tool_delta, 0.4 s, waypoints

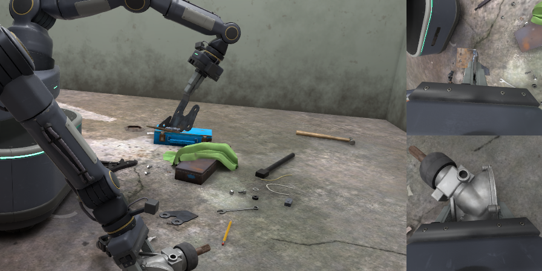R -62 558 790, 54 84 -6, -11 0 -99, 77. L -21 254 1363, -49 86 -18, 70 51 50, 3. Camera 612, 3 28 96, 100 -9 0

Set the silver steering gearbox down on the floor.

R500500498503497502490 L500499499500500500497
